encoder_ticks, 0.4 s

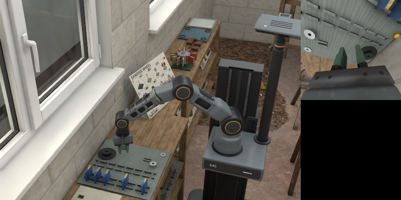R joints 70 46 82 0 52 76, 241 -508 122, 0 -1 -100, 55 -83 1, 27. Torso joints 489. Base. Camera 1742 135 1437, -81 -27 -53, -31 95 0
2848,2568,2979,2045,2640,2918,27,489,0,0,2048

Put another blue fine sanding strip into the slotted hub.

2758,2745,2696,2048,2745,3308,26,489,0,0,2048
